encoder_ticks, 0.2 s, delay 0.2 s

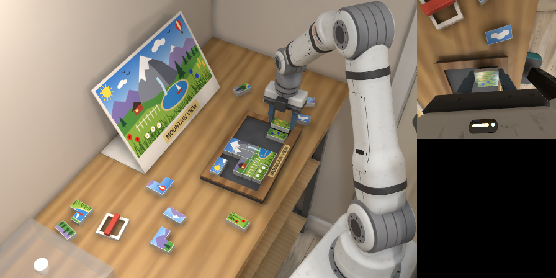R joints 31 27 114 0 39 45, 470 -242 52, 0 1 -100, -97 -24 0, 55. Torso joints 493. Base. Camera -88 724 1136, 45 -52 -73, -75 -66 0
2397,2357,3349,2053,2487,2562,55,493,0,0,2048

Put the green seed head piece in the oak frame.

2395,2368,3355,2052,2470,2564,50,493,0,0,2048
